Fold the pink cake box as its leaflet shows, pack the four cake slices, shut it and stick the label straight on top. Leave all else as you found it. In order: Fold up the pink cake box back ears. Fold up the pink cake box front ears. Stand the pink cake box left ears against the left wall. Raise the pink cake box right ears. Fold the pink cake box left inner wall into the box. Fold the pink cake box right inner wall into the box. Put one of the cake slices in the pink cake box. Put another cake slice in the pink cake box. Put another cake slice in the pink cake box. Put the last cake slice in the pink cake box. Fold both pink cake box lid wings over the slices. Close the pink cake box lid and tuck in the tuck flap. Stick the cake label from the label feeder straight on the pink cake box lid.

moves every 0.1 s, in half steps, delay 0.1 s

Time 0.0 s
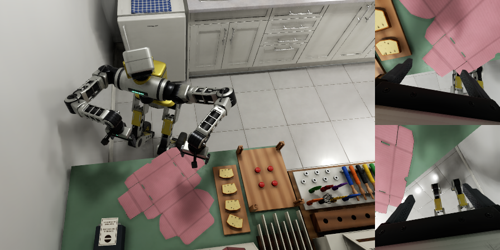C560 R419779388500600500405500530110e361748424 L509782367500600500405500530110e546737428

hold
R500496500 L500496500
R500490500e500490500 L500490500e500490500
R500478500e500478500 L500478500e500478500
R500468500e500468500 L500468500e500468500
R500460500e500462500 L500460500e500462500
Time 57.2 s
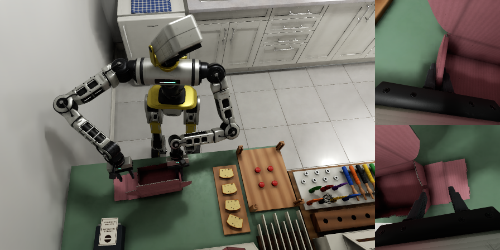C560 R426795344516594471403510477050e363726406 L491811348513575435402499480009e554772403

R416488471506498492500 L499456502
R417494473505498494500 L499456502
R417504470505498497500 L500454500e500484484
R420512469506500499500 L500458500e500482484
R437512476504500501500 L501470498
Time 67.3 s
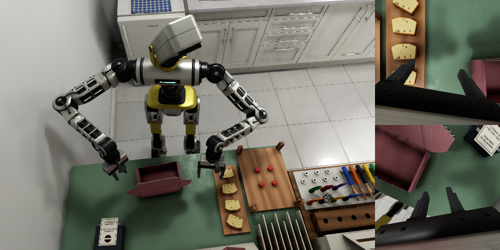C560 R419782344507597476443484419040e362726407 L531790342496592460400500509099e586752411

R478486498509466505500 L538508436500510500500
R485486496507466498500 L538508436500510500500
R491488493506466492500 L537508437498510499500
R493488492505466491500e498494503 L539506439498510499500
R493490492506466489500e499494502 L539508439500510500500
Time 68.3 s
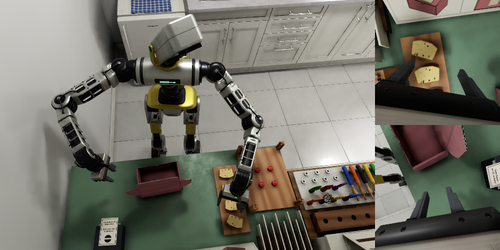C560 R414775341528596497500497400040e363724406 L551794309489592463404500528099e578748400

R494490495505470491500 L532506446498508499500
R495494496503480492500 L523504465498504499500
R498496499502490497500 L512502482498502499500
L503502492
R500500500
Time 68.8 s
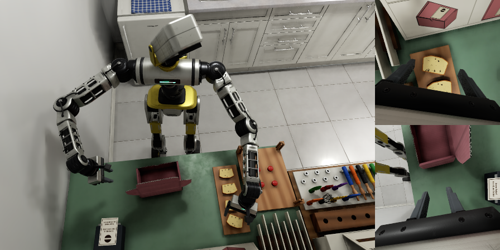C560 R413772340534594507519500402040e366725403 L558795298487592463406500534099e568744391

L500500500500500500500
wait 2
L500518497
L501546496
L500556497
L501548498
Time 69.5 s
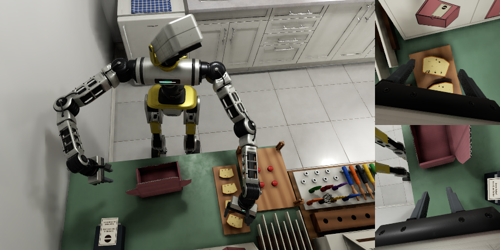C560 R412772340534594507519500402040e366725403 L558800298487592463406500534099e566745390

L500538500
L500536500
L500528500
L500512500
hold
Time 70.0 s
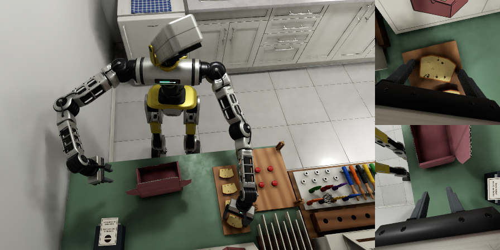C560 R412773340534594507519500402040e366725403 L558811298487592463406500533099e561748389

hold
L500500500500500500469
hold
hold
hold
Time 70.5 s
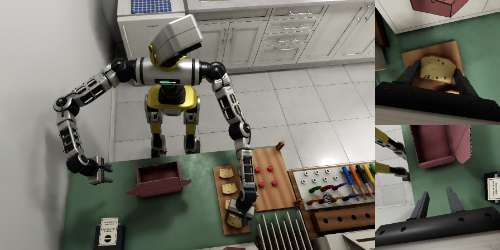C560 R412772340534594507519500402040e366725403 L558811298487592463406500534071e561748389

hold
L495474506
L489432517500498500500
L481422536500494500497e568494536
L467446558500490500496e569500545
